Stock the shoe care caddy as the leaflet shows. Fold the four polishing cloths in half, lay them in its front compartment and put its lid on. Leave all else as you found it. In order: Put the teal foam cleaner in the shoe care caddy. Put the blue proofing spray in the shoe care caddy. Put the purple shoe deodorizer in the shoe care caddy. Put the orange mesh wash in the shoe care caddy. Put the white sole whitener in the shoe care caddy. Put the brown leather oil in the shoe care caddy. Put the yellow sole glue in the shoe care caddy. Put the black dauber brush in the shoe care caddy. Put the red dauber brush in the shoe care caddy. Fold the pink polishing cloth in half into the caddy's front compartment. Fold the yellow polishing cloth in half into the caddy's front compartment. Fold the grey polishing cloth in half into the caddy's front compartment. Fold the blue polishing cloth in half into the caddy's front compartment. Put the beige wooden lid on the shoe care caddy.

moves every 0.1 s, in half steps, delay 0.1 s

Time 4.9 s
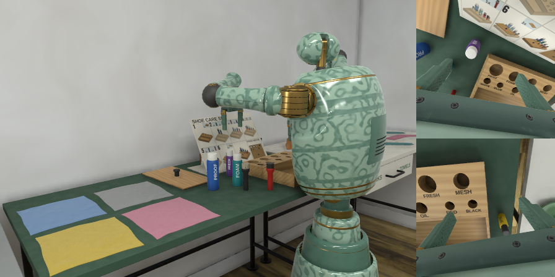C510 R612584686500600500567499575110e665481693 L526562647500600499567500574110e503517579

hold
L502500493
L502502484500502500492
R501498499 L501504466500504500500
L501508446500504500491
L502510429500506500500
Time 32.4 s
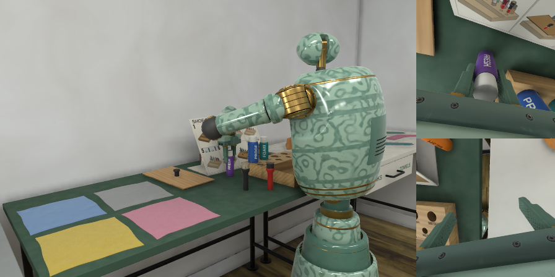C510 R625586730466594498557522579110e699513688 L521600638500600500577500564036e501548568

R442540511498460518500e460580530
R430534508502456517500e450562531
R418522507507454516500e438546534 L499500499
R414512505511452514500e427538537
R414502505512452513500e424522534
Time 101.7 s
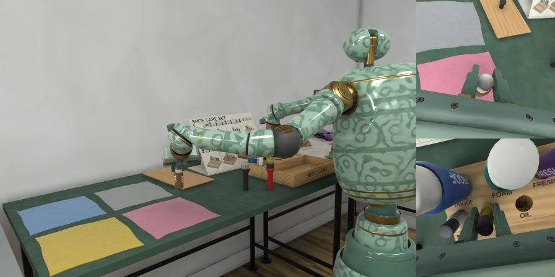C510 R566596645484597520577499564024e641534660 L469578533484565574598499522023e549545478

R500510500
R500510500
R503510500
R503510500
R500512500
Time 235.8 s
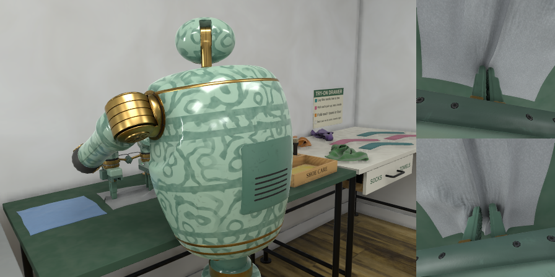C510 R432618595500600501441499581014e503552584 L400617571500600500559500419002e404558499

R500490500
R500486500
R500482500
R500478500
R501482499
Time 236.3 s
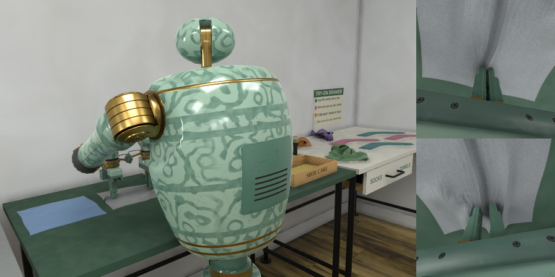C510 R433614595500600501441499581014e503551585 L400617571500600500559500419002e404558499

R504486496
R510482490
R516478485
R523482478
R530488471
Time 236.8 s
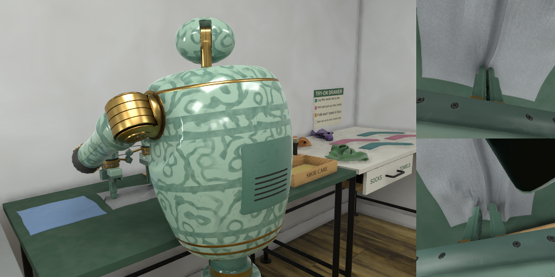C510 R434610593500600501442499581014e506550588 L400617571500600500559500419002e404558499

R535496467
R535500467
R533508468
R530514471
R523522478
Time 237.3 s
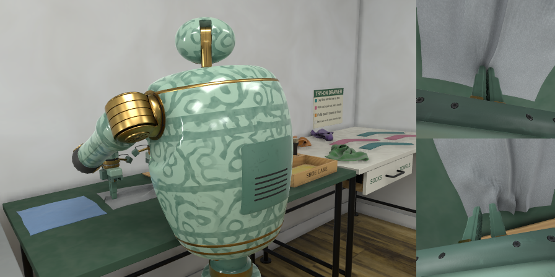C510 R443609585500600501442499581014e515550592 L400617571500600500559500419002e404558499

R514528486
R506524492
R502516496
R501506499
R501502499
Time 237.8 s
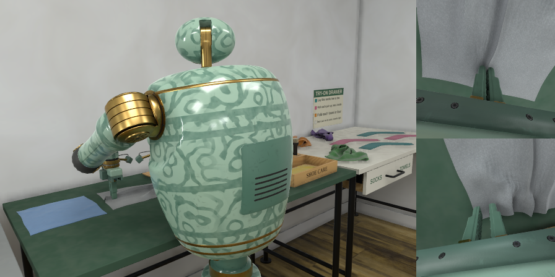C510 R447615581500600500441500581014e517554591 L400617571500600500559500419002e404558499

hold
hold
R500504500
R500510500
R500514500
R500514500
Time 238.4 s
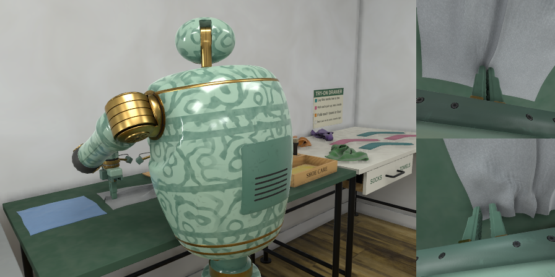C510 R447616581501600500441500581014e518555591 L400617571500600500559500419002e404558499

R500510500
R500506500
hold
R500504500
R501504499
R506502494
R510502490
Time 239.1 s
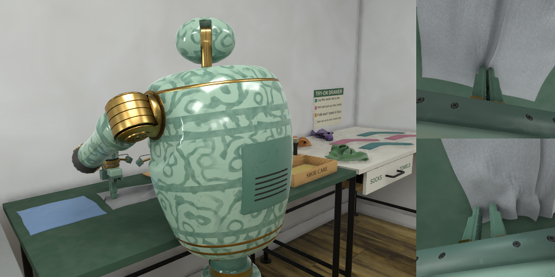C510 R447618581500600501441500581014e518556590 L400617571500600500559500419002e404558499

R513504488
R513504488
R513504488
R514504489
R514504489
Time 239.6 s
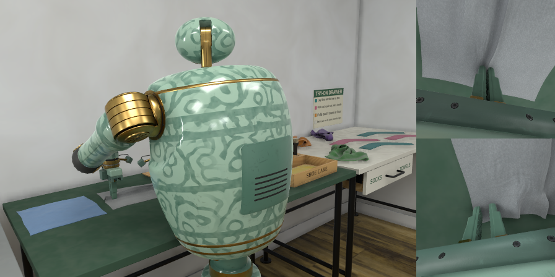C510 R449618579500600501441499581014e520556591 L400617571500600500559500419002e404558499

R516504488
R514504486
R512504489
hold
hold
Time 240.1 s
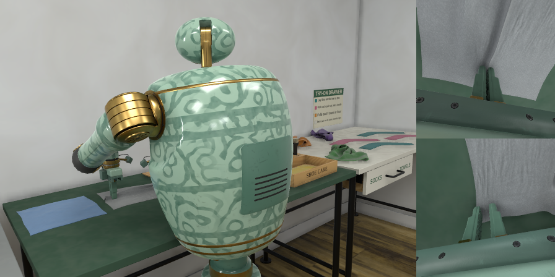C510 R452618576500600501441499581014e522556592 L400617571500600500559500419002e404558499

hold
R501496499500500500500
R503492500
R503486500
R500482500
R499470501
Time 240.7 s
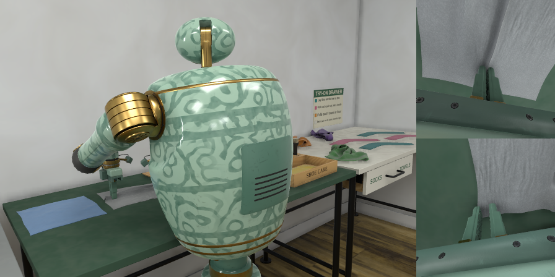C510 R453616576500600501441499581014e522555592 L400617571500600500559500419002e404558499

R494460508501500501500
R481464524507500504500
R468476542510500507500
R461488551512500510500
R459494553514500512500
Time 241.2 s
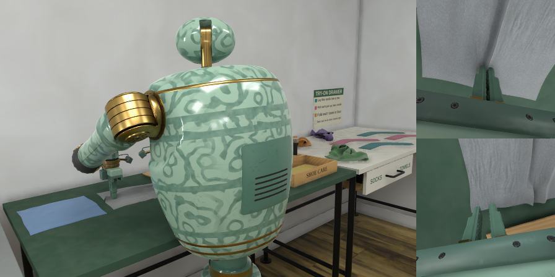C510 R449609581497600505442494581014e521551594 L400617571500600500559500419002e404558499

R458498554515500513500
R458498554515500513500
R458498557515500513500
R458496557515502513500
R458498554515502513500
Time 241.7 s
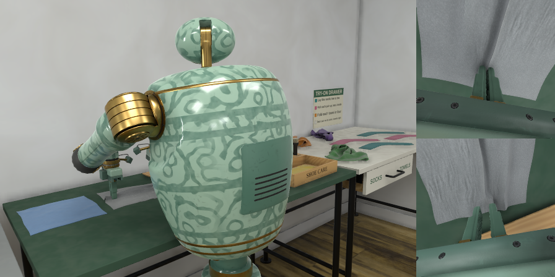C510 R438607595486598517443478579014e517551592 L400617571500600500559500419002e404558499

R458498554515500513500
R459506553514500512500
R462516550512500510500
R471528536508500506500
R481536524
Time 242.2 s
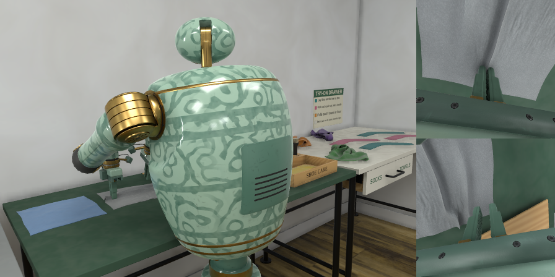C510 R426609610476593529446462575014e510552588 L400617571500600500559500419002e404558499

R487532512
R494522508501500501500
R497510503
hold
hold
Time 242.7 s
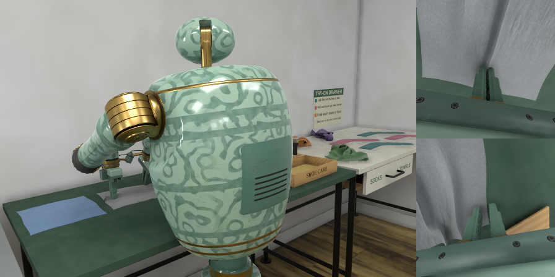C510 R424615613476592530446461575014e508554586 L400617571500600500559500419002e404558499

hold
R500502500
R500508500
R499512501
R499512501
R499512501
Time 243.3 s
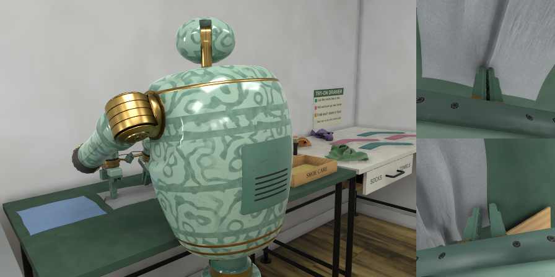C510 R424616613476592531446461575014e507554586 L400617571500600500559500419002e404558499

R500510500 L500506500
R500508500
R500506500
R497506503
R493506507
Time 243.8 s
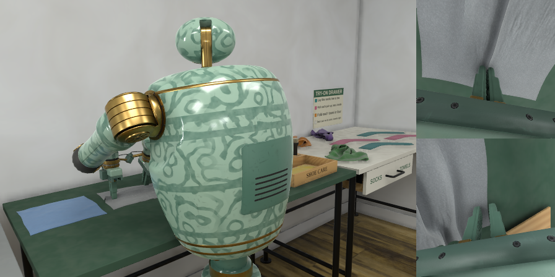C510 R424616613476592531446461575014e507555586 L400617571500600500559500419002e404558499

R487504510
R484502512
R484500512
R484500512
R484498512
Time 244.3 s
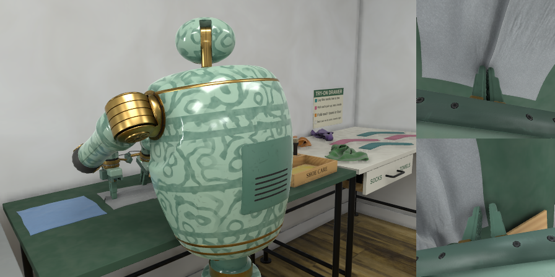C510 R421616615476592530446461575014e504554584 L400617571500600500559500419002e404558499

R487498512
R486500511
R486500511
R486500511
R486502514
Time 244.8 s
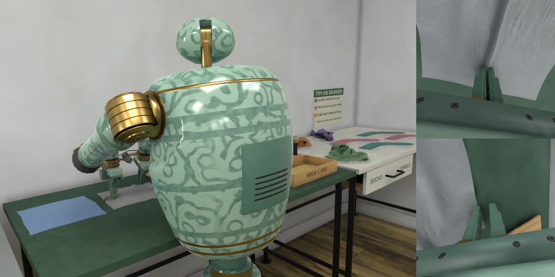C510 R417615618476592531446461575014e499552581 L400617571500600500559500419002e404558499

R488502508
hold
R499500501
hold
hold
hold
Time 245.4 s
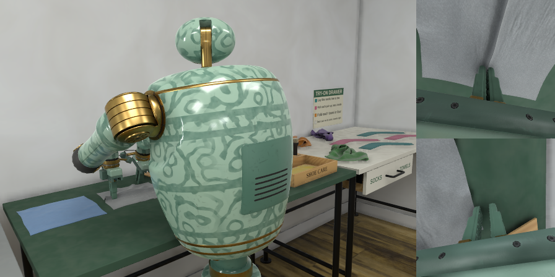C510 R415615620476592531446461575014e495551579 L400617571500600500559500419002e404558499

hold
R501494499
R503490497
R504486499
R504484496500500500505
R507474490
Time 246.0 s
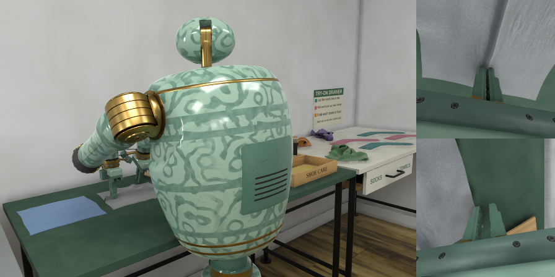C510 R416614619476592531446461575014e496550580 L400617571500600500559500419002e404558499

R515468483496500498508
R525472471492500494500
R532482458486498488507
R538492450481498485500
R539500446478500483508
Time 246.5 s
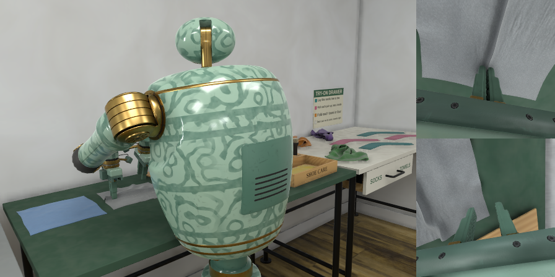C510 R421607613479594526445467576034e503550585 L400617571500600500559500419002e404558499

R541504444476500481500
R541504444476500481507
R541506447478498483500
R536512451479498484500
R525526465486500488500
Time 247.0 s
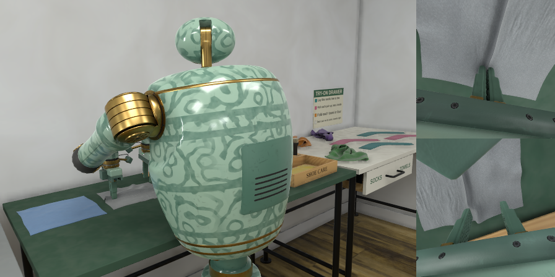C510 R431608599494600507442490581049e506551587 L400617571500600500559500419002e404558499

R512538480492500494500
R504534493
R500520500499500499500
R500508500
hold
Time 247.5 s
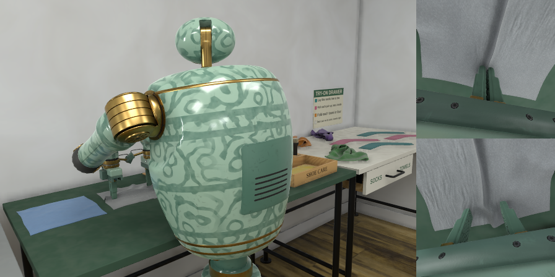C510 R435615594499600500441499581049e506554585 L400617571500600500559500419002e404558499

hold
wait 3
R499500501
hold
R499500501
hold
